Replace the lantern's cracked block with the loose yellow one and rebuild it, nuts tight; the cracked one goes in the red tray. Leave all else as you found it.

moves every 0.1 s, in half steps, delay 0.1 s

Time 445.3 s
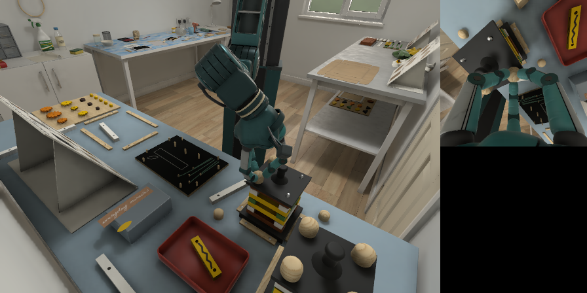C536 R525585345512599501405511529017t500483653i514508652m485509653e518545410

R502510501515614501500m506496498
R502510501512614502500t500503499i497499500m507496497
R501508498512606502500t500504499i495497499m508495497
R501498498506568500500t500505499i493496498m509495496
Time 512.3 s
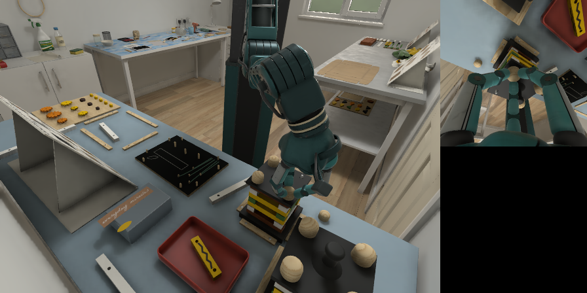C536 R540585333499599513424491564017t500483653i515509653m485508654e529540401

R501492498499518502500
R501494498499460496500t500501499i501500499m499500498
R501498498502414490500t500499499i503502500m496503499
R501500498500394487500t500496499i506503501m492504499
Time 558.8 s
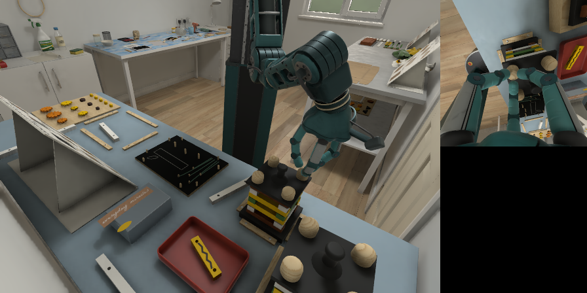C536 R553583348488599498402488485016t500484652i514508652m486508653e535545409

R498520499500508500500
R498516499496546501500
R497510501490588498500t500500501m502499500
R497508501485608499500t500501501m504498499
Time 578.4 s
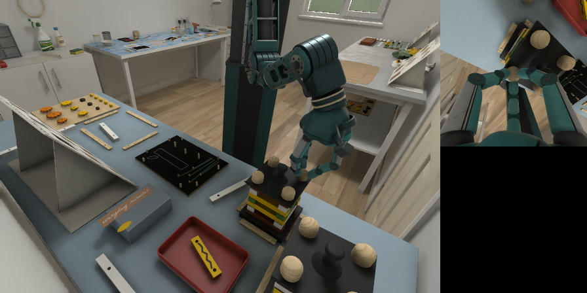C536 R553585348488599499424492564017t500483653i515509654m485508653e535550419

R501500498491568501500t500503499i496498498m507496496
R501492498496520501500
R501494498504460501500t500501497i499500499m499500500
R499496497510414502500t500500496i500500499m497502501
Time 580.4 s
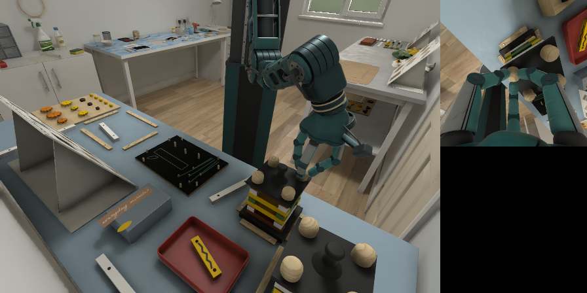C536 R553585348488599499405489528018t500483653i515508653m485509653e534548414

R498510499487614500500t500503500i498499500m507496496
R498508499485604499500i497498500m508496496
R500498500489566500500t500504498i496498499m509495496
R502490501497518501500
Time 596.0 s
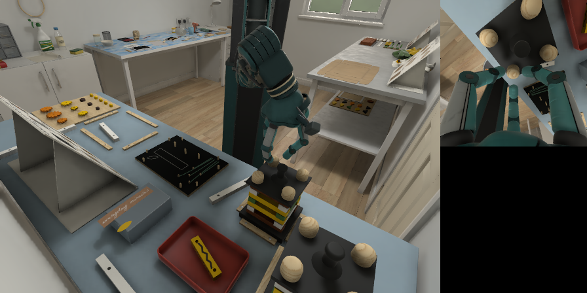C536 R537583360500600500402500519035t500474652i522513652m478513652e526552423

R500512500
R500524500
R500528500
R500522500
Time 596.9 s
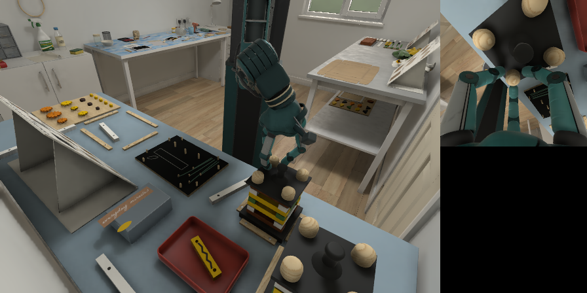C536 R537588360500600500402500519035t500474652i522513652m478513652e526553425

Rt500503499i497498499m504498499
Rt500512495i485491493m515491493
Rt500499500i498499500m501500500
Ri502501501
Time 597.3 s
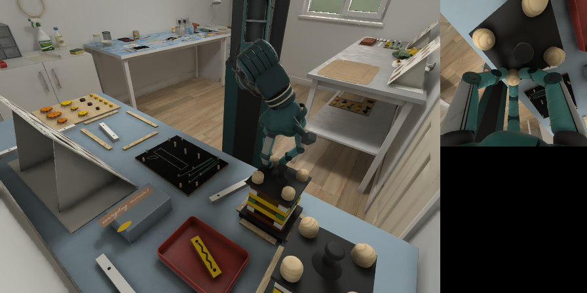C536 R537588360500600500402500519022t500480651i516509650m483510651e526553425

Rt500510496i489494494m513492493
Rt500522488i475486483m527484482
R500500500500508500500t500524487i472484480m530483479
R501500498500548500500t500523487m529483479
R500498500500588500500t500525485i470483477m532482475
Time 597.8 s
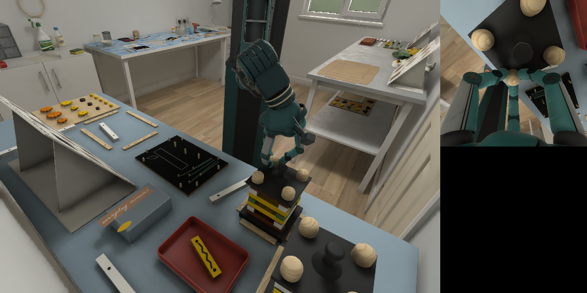C536 R537588360500600500403500525020t500481651i515508650m484509651e526553426

R500498500500608500500i471483478
R500498500500604500500
R503498499498566499500t500526485i473484479
hold
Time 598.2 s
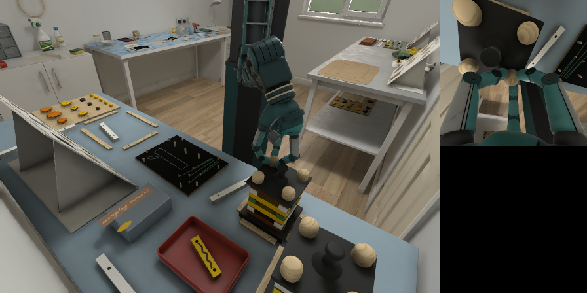C536 R537588361500600501444500583019t500480651i513507649m484509651e529556435

R503500497
R503500497499502502500
hold
hold
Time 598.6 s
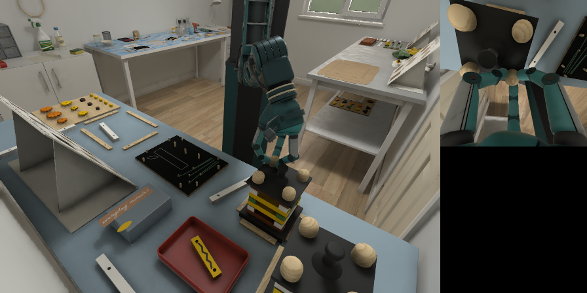C536 R537588360500600500448500585019t500480651i513508649m484509651e529556436

Rt500520489i479488486m525485483
Rt500507497i492496496m509494495
R501502498t500499500i500500501m500500501
Rt500499500i501500500m499500500
Rt500498500i501500500m499500500
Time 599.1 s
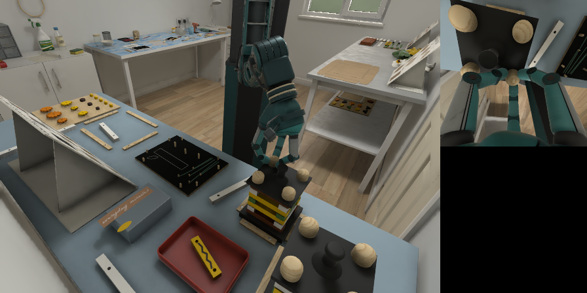C536 R537588360500600500448500586023t500480651i515509651m482511652e529556436

Rt500497500i501500499m499500499
Rt500494500i506503499m495503499
Rt500488501i514508501m488507500
Rt500485501i519511501m485509500
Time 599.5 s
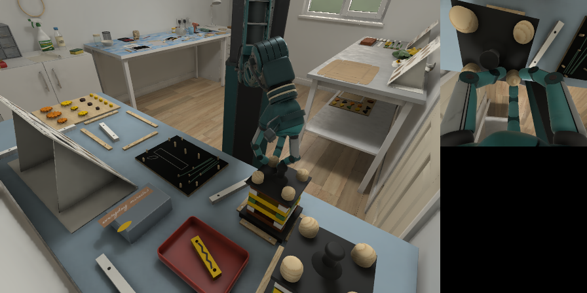C536 R537588360500600500448500586031t500475651i518511650m479512651e529556436

Rt500489501i513508502m489506501
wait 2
Rt500499500
hold
R500496500
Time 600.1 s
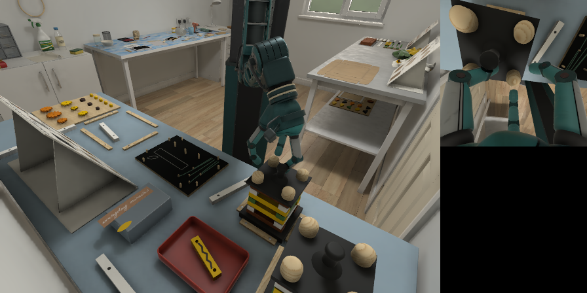C536 R537588360500600500448500586061t500462652i534519652m466519652e529556436

R500476500
R503454499
R509436493500492500500
R521428484500482500500
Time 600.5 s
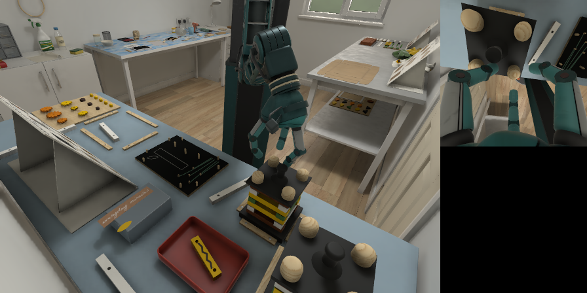C536 R538581360500600500448500585061t500461652i534519652m466519652e529556434

R541424470500476500500
R560426458503472499500
R572430449503468499500
R577434445500468500500
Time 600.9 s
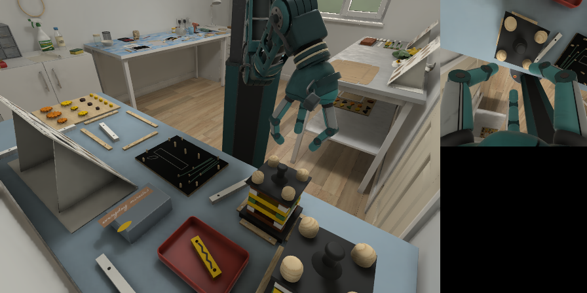C536 R548565353500600500432500574061t500461652i534519652m466519652e531551419

R577442445500470500500
R574452448500470500500
R555482460501476498500
R534508476499484497500
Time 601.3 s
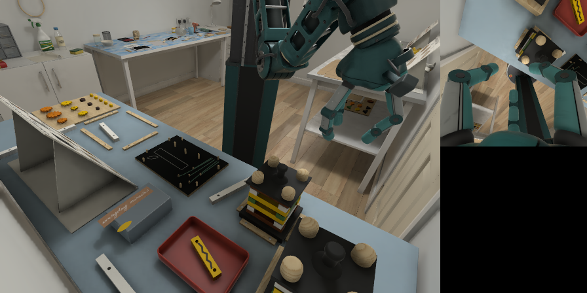C536 R562555342499600500419499558061t500461652i534519652m466519652e539540402

R514512490498492499500
hold
R500500500
hold
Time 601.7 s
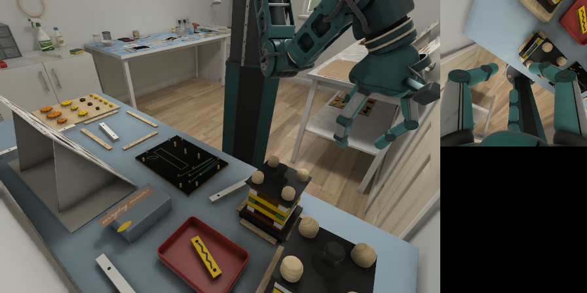C536 R567556339500600500414500552061t500461652i534519652m466519652e541538400

hold
hold
hold
hold
hold
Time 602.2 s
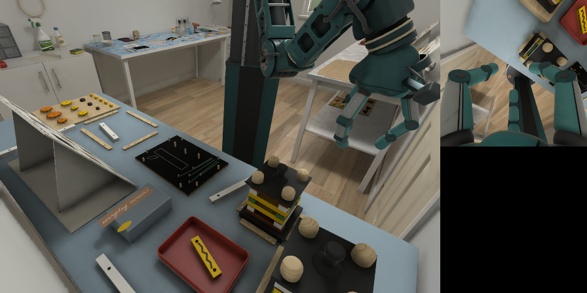C536 R567556339500600500414500552061t500461652i534519652m466519652e541538400

hold
hold
hold
hold
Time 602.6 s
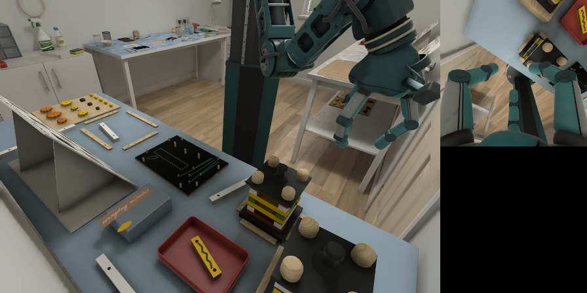C536 R567556339500600500415500552061t500461652i534519652m466519652e541538400

hold
hold
hold
hold
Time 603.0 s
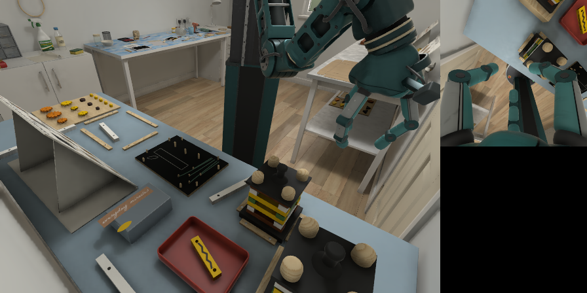C536 R567556339500600500415500552061t500461652i534519652m466519652e541538400

done
